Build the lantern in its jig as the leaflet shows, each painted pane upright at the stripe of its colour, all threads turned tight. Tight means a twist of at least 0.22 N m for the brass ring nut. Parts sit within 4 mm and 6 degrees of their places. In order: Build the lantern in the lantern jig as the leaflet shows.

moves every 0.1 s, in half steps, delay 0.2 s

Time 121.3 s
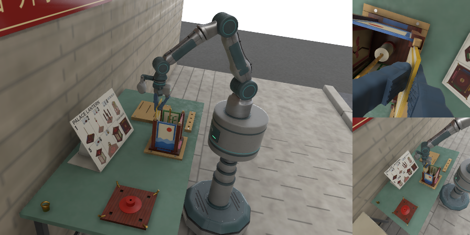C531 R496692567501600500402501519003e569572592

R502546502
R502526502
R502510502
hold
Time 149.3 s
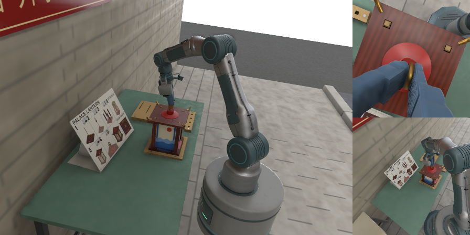C531 R514679570526596496490499401006e552577504

hold
hold
R501498494500500500516
R501498492500500504500
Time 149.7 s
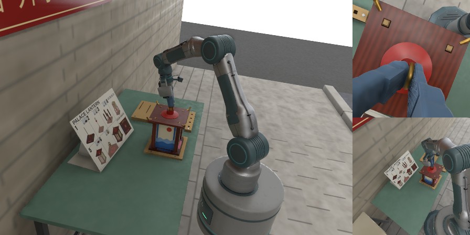C531 R514681570526596496490499401006e551578505

R501500492502500516500
R499498494505500528500
R502496498505500534500
R500496500504500534500
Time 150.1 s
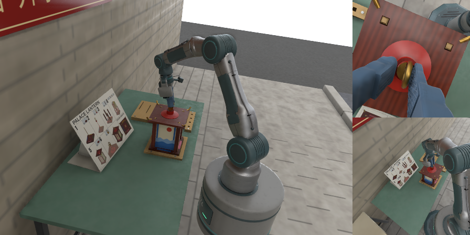C531 R514682569522598496490499401022e553576504

R500496500502500522500
hold
hold
hold
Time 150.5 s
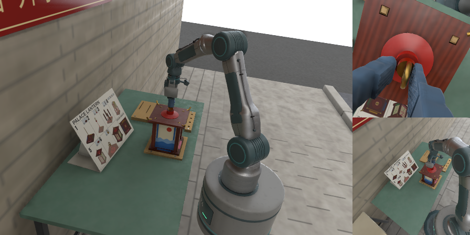C531 R514681569501600499490499401022e560571500

R504498502500500500492
R505498506502500500478
hold
hold
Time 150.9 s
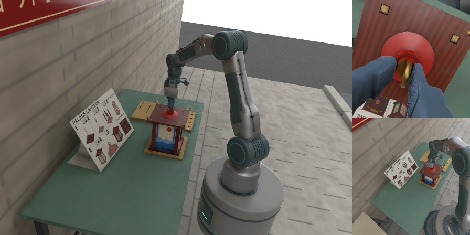C531 R513682569501600499490499401022e560571500

hold
hold
hold
hold
